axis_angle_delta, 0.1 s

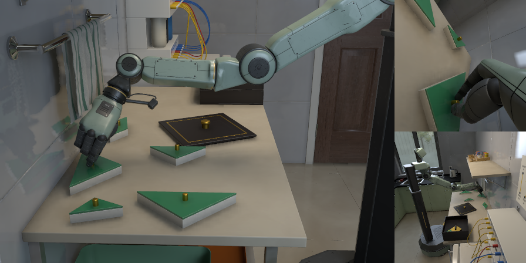R 846 -235 848, 31 -26 -91, 64 77 0, 1, tips 20 39 149, 22 66 150, 8 52 80, -13 49 72. Base. Camera 1129 875 1332, -45 -83 -34, -88 48 0

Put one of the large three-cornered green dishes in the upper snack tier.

position: -0.3 0.1 1.7; gripper: 0.0; thumb: 0.1 0.9 -0.2; index: 0.1 -0.9 -0.3; middle: 0.0 0.0 -0.3; ring: 0.0 0.1 -0.3
base: 0.0 0.0 0.0
